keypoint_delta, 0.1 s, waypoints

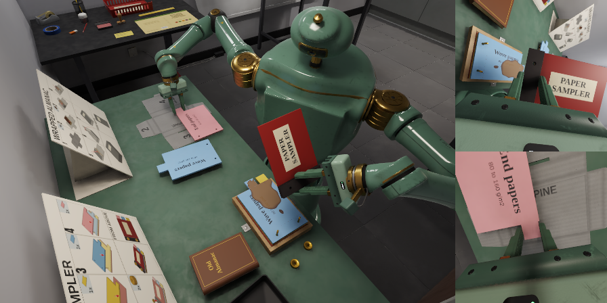R -218 750 946, 13 97 -21, -86 1 -52, 33. L 188 554 402, -72 58 37, -33 -76 55, 31. Base. Camera 773, 0 74 68, 100 0 0

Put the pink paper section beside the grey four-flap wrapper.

R499506500494499495510499505 L500498501511526482490478515 B500500500
